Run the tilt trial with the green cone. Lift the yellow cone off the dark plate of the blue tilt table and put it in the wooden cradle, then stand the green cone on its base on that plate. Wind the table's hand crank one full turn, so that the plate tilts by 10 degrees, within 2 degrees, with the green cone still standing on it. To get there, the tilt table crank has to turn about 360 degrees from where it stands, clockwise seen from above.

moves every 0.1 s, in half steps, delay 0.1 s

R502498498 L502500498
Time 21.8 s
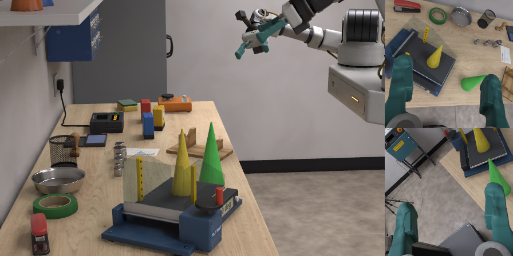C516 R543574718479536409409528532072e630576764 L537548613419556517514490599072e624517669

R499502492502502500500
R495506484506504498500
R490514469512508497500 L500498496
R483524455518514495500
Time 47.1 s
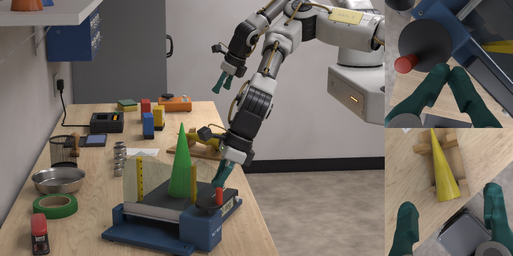C516 R521609747461590516546504589069e604517755 L512629582459591495488500599000e568542643

L500508500
hold
hold
hold
L515498483
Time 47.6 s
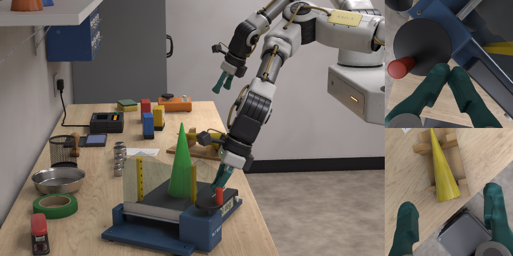C516 R522609747461590516546504589069e604517755 L511631583458591495488501599000e567544643

L528500470
L529500460e491508485
L519500455e487512479
L509498453e484510469
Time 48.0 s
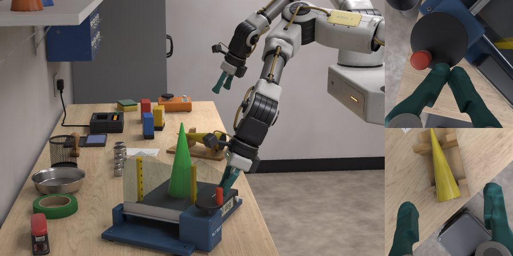C516 R522609747461590516546504589069e604517755 L515631578458591495488501599000e566544641

L497498452e484510467
L485498453e484512465
L477500456e485514463
L466500466e488514469
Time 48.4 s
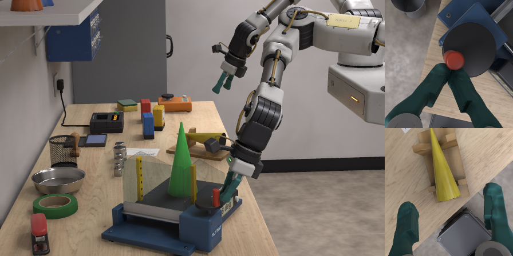C516 R522609748461590516546504589069e604517755 L515631569458591495489500599000e563546635

L458500475e490514471
L453498491e493516481
L452498505e497510490
L455498519e500508500
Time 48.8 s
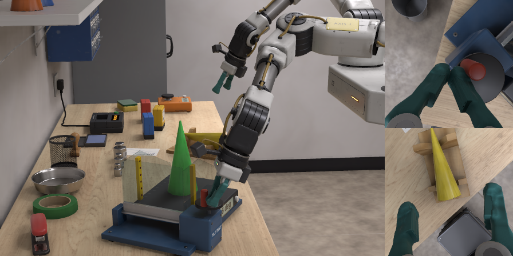C516 R522609747461590516546504589069e604517755 L507631564459591495489501599000e561549629

L462498531
L469498542
L478498549
L488500553
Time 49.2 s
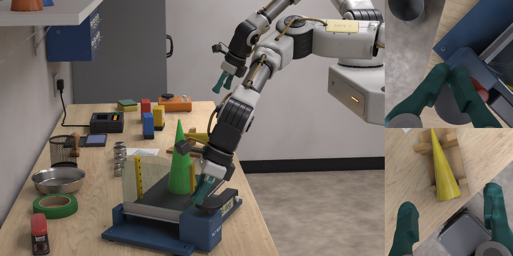C516 R522609747461590516546504589069e604517755 L500631568459591494488501599000e561550630

L496500558
R500500502 L514500553
L527498544
L538498531
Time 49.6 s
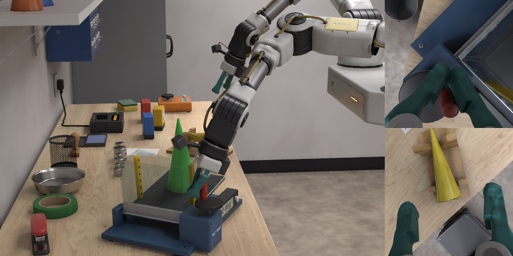C516 R521609748461591516546504589069e604517755 L499631579458591495489501599000e564549636

R506496496 L546500525
L553500512
L554500502
L555502490
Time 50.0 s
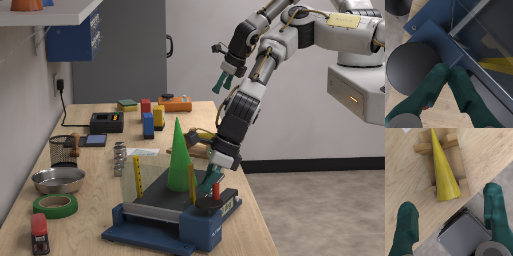C516 R521609747461590516546504589069e605517755 L506631583458590494489501599000e567546642

L552500474
L537500461
L523502454
L513502463
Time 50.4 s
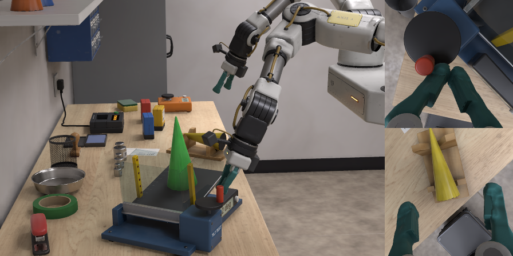C516 R522609748460590516546504589069e605517755 L515631580458591495489501599000e567544642

hold
R502498500
hold
hold
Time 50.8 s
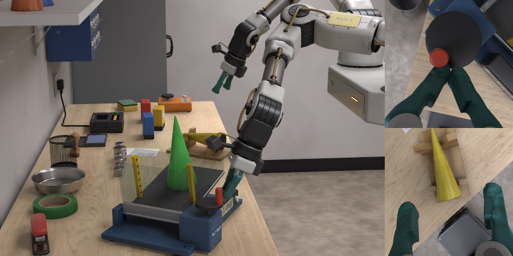C516 R521609747461590516546504589069e604517755 L516631575458591495488501599000e566545640

L504498500
L508494505500500500510
L515482511
L521466516500500500540e516480525
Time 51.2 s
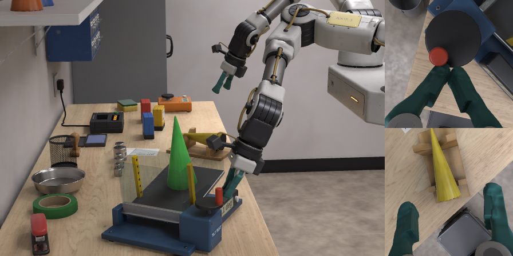C516 R521609748461590516546504589069e604517755 L517631576458591494488501599000e566545641

L531448516
L541432517502500500540
R502498496 L551424514502500500540
L557426512500500500526
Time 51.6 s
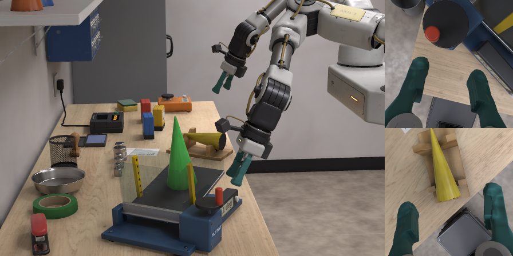C516 R522609748461590516546504589069e604517755 L522621579458591494488501599046e571537646

L557432510
L552442508
L540460505
L526476502
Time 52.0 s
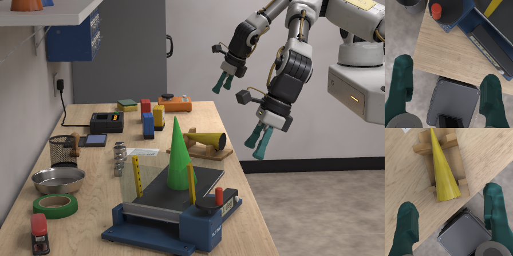C516 R522609747461590516546504589069e604517755 L533607582458590494488501599072e579527652

L512488499
hold
L502498498
hold
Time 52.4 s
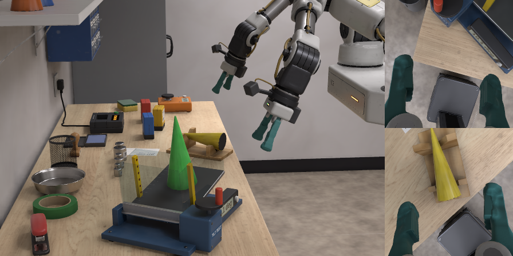C516 R521609747461590516546504589069e604517755 L536604582458591494488501599072e581524653

hold
hold
hold
hold
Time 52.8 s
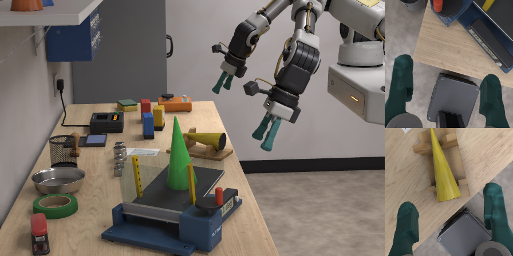C516 R522609747461590516546504589069e604517755 L536604582458591494488501599072e581524653

hold
hold
hold
hold
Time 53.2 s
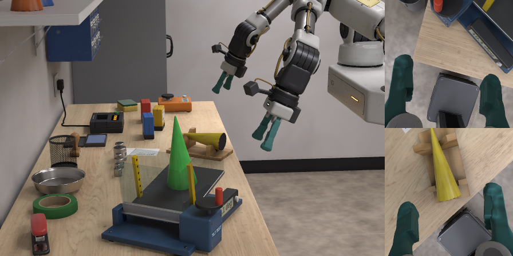C516 R521609747461590516546504589069e604517755 L536604582458591494488501599072e581524653

done
